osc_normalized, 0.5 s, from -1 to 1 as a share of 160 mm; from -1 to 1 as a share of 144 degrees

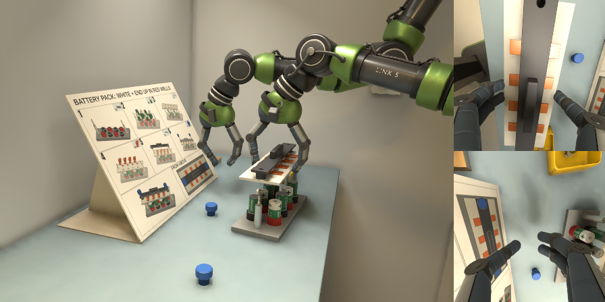R 621 -232 90, -17 5 -98, -94 29 17, 26, tips 0 -22 145, 12 21 147, -12 21 147. L 509 -92 128, -1 -1 -100, 91 -41 -1, 74, tips 0 46 145, 12 -45 146, -12 -45 146. Base. Camera 642 675 348, -3 -97 -25, -100 2 4

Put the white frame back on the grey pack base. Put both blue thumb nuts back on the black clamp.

[-0.001, -0.001, -0.002, 0.000, 0.000, 0.000, 0.58, 0.000, 0.000, 0.000, 0.000, 0.000, 0.000, 0.000, 0.000, 0.000, -0.005, -0.011, -0.050, -0.001, -0.003, -0.003, 0.06, 0.000, 0.000, 0.000, 0.000, 0.000, 0.000, 0.000, 0.000, 0.000, 0.000, 0.000, 0.000]
